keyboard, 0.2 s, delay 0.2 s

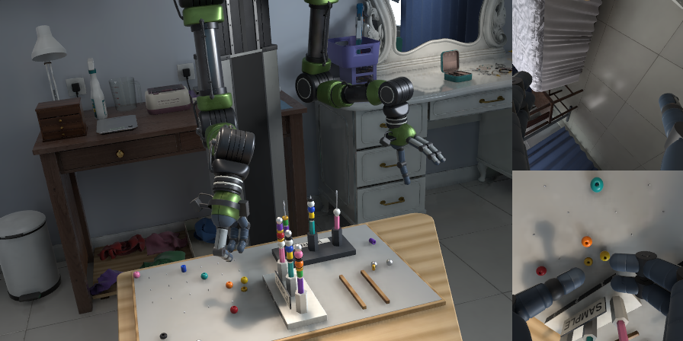R -101 587 1003, 0 100 0, 33 0 94, 23, tips 0 -21 129, 12 19 131, -12 19 130. L 420 602 1430, 38 76 -53, -40 65 64, 126, tips 0 75 145, 12 -74 147, -12 -74 147. Base. Camera 670, -3 37 93, 100 9 0

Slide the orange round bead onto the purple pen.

R> a1 f3
